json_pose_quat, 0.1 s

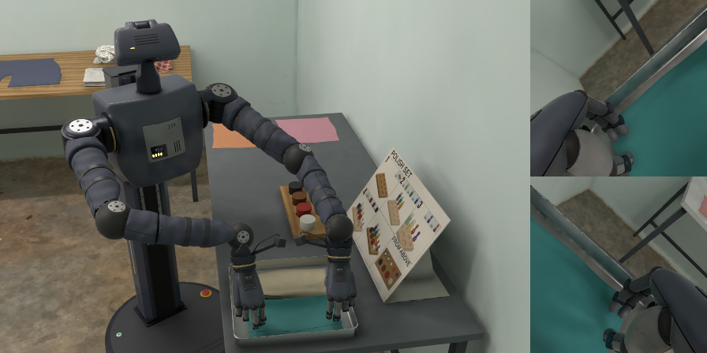R 621 -26 33, -8 5 -100, 92 -38 -10, 19, tips 15 30 124, 23 64 125, 6 65 125, -10 41 66, -21 39 59. L 719 151 34, -8 4 -100, -80 59 9, 19, tips 15 -31 124, 23 -64 125, 7 -65 125, -10 -40 66, -21 -39 59. Base. Camera 1492 -609 1070, -70 50 -50, 58 81 -1
{"right": {"position": [0.621, -0.026, 0.033], "rotation": [0.043, -0.831, -0.554, 0.021], "gripper": 0.019, "thumb": [0.015, 0.030, 0.124], "index": [0.023, 0.064, 0.125], "middle": [0.006, 0.065, 0.125], "ring": [-0.010, 0.041, 0.066], "little": [-0.021, 0.039, 0.059]}, "left": {"position": [0.719, 0.151, 0.034], "rotation": [0.027, 0.450, -0.892, -0.038], "gripper": 0.019, "thumb": [0.015, -0.031, 0.124], "index": [0.023, -0.064, 0.125], "middle": [0.007, -0.065, 0.125], "ring": [-0.010, -0.040, 0.066], "little": [-0.021, -0.039, 0.059]}, "base": [0.000, 0.000, 0.000]}

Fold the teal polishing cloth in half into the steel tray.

{"right": {"position": [0.631, -0.032, 0.032], "rotation": [0.031, -0.831, -0.555, 0.016], "gripper": 0.021, "thumb": [0.015, 0.029, 0.125], "index": [0.023, 0.065, 0.126], "middle": [0.006, 0.064, 0.126], "ring": [-0.010, 0.041, 0.065], "little": [-0.022, 0.040, 0.059]}, "left": {"position": [0.731, 0.146, 0.033], "rotation": [0.020, 0.450, -0.892, -0.027], "thumb": [0.015, -0.030, 0.125], "index": [0.023, -0.065, 0.126], "middle": [0.007, -0.064, 0.125], "ring": [-0.010, -0.040, 0.065], "little": [-0.021, -0.039, 0.060]}}
